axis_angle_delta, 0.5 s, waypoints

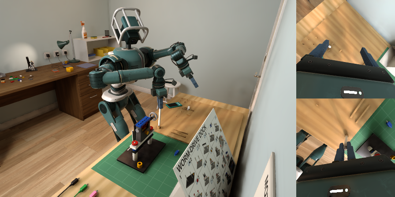R 445 -254 163, 8 10 -99, 76 -64 -1, 10. L 550 -9 255, 50 31 -81, 52 -85 0, 100. Base. Camera 854 -1078 637, -46 78 -42, 85 52 3

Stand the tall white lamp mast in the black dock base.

right position: 4.8 -6.6 2.2; rotation: 0.00 -0.02 -1.00 8.8; gripper: 0.0
left position: 0.0 0.0 0.0
base: 0.0 0.0 0.0
